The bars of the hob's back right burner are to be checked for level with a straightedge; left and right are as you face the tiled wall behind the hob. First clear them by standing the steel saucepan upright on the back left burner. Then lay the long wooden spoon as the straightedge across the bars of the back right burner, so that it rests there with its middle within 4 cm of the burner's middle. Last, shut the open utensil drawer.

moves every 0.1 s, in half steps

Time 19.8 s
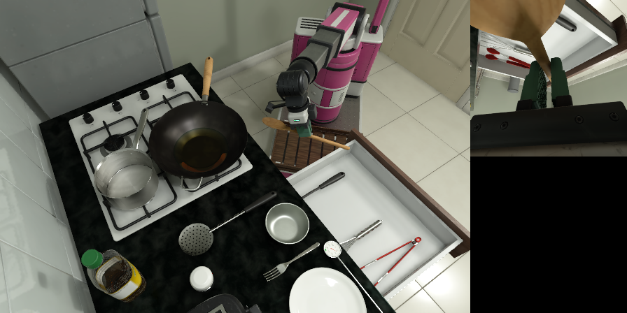C555 R548698406530593479529512595010e543659439

R388458520477516512500
R388462520478516514500
R389464521478516514500
R389466521478516514500
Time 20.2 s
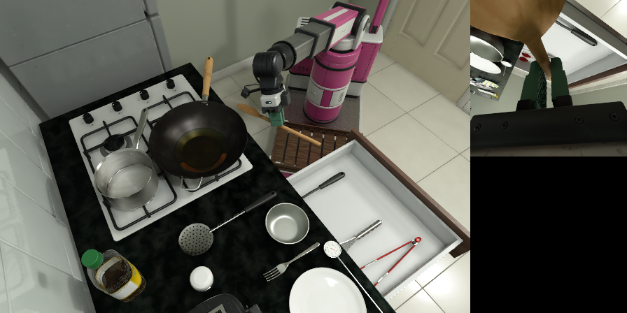C555 R523689412517590460538532587010e528653451

R388468523481514511500
R388472523486512508500
R386476524491508504500
R387478525496506501500
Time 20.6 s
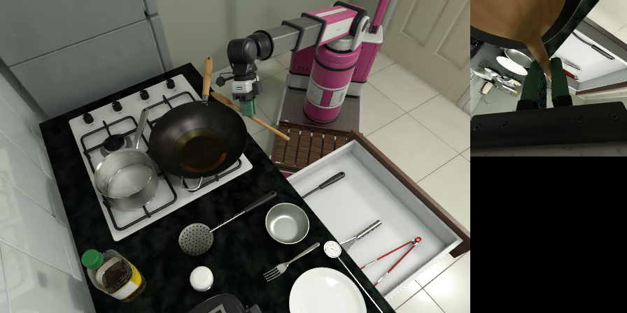C555 R500683417509586449543543579010e511650459

R388480527497504500500
R390482526499504498500
R388486527499504498500
R388488527499504498500
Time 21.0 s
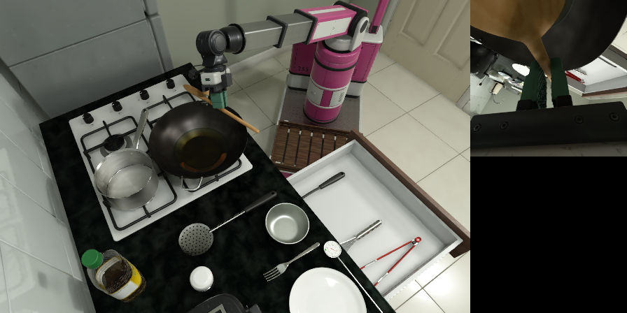C555 R477680423508585447546544577010e490647464

R388490530500504500500
R388490527500504500500
R388490527499504498500
R388490527499504498500
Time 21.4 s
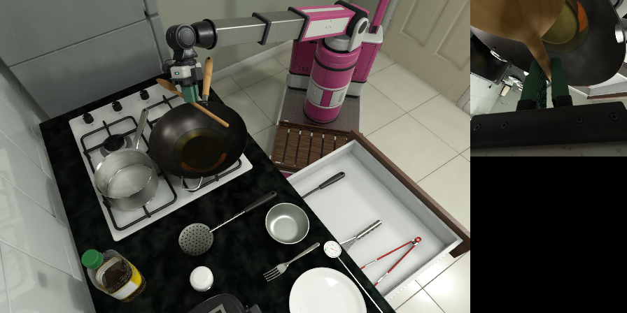C555 R453678429508584446548544576010e469645469

R388490530499504498500
R388488527
R388488527497504500500
R388490527
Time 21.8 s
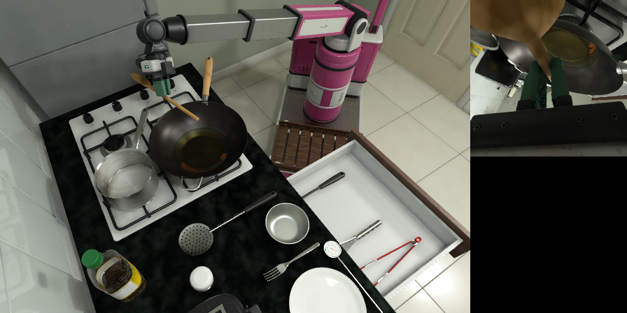C555 R430676435508583445550544574010e447643474

R390490529499504498500
R388490527499504498500
R388490527499504498500
R388490527500504500500
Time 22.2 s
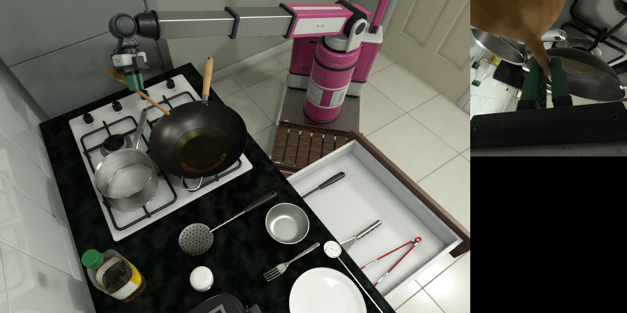C555 R407675441507582444553545572010e425642479

R390488529500504500500
R390490526499504498500
R388502520499504498500
R393516509499502498500
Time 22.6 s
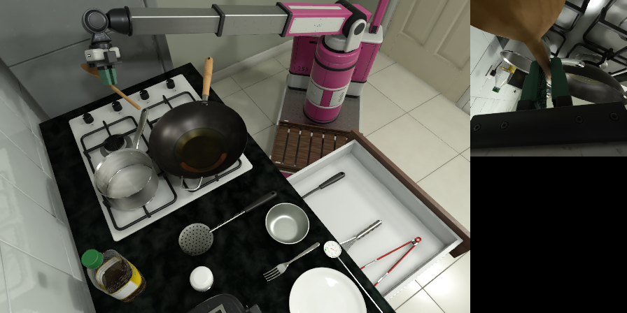C555 R384674446507582443555544571010e403641484

R410540496502494493500
R434562481506486488500
R463582463511478485500
R486592453511474482500
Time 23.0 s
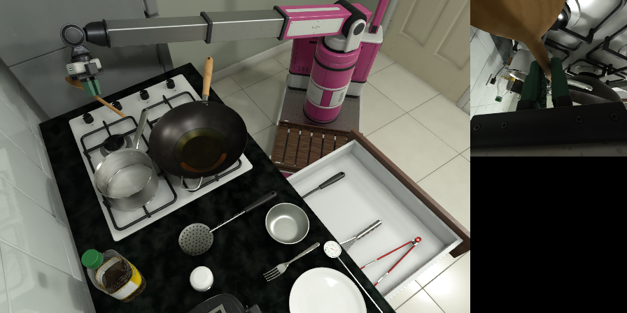C555 R369687443518583447552538577010e383651478

R501590450511476482500
R507580455509480486500
R508556467507486492500
R505534479504490495500
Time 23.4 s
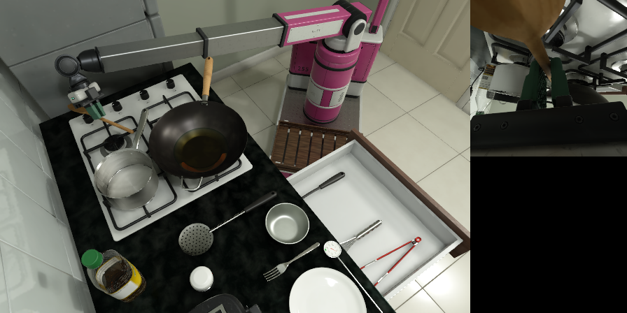C555 R369702435533584456544528585010e376666466

R503512490
R502502496502498499500
hold
hold
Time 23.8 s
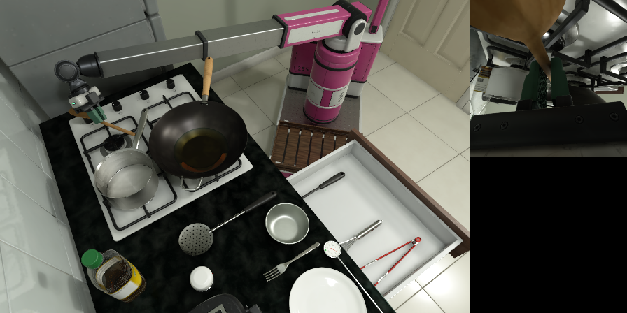C555 R370705433536584458542526587010e375668464

hold
R502496499
R503496498
R504494499
R504496499
hold
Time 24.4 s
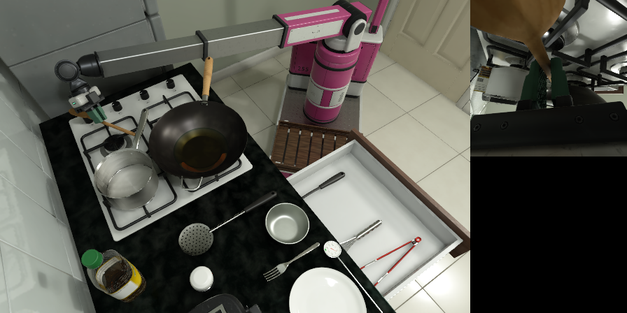C555 R370705433535584458542526587010e375668464

hold
R502496499
R508502497
R520510490
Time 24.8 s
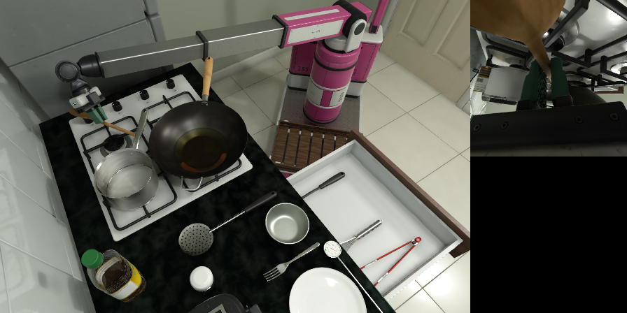C555 R371706433535584458542526587010e376668464

R535526484
R549538479
R546542481
R527532490
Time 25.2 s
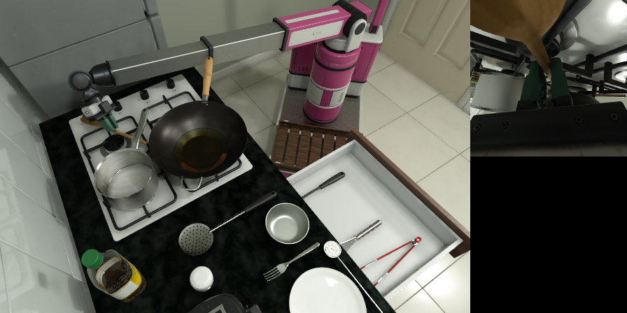C555 R379714429535584458542526587010e383675461

R508516497500500500525
R500504500
hold
hold
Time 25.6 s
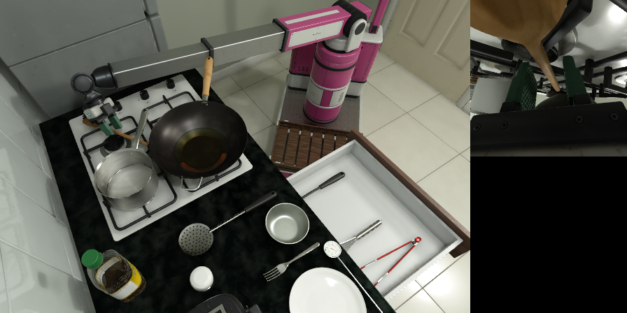C555 R379716429536584458542526587035e384678461

hold
hold
R502498499
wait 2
R502496499
hold
R502484499
R503462500
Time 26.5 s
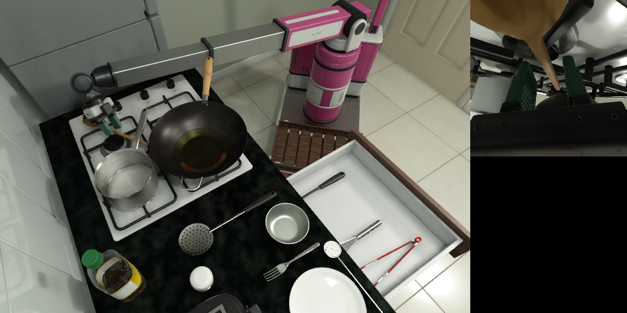C555 R379714429535584458542526587035e384677461

R514434505497500502500
R531410512495498506500
R554406523488494511496
R574418533481490519500
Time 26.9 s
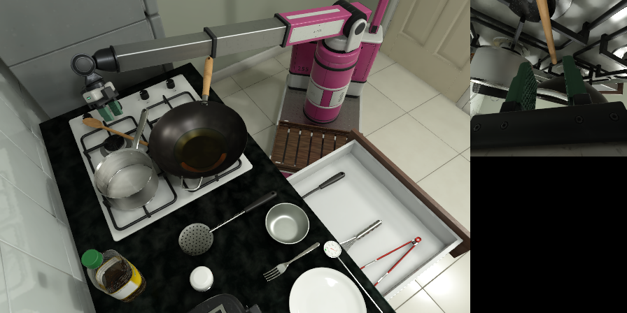C555 R386697432532583454538533586035e391663464

R588434542475488523494
R595440545476488525500
R595444542476488525497
R595444542476488525500
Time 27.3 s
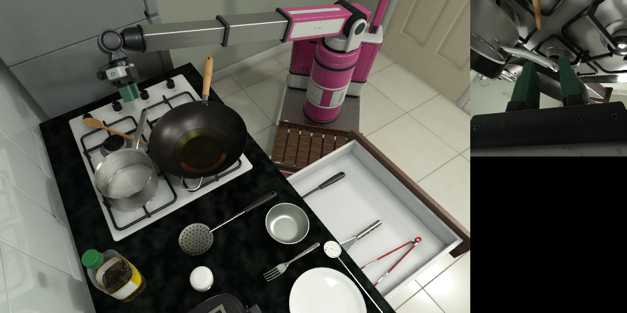C555 R405686441522579443523553582026e413654478

R598446542475486523500
R601450540475486523500
R605456535474486526495
R608464530474488526500
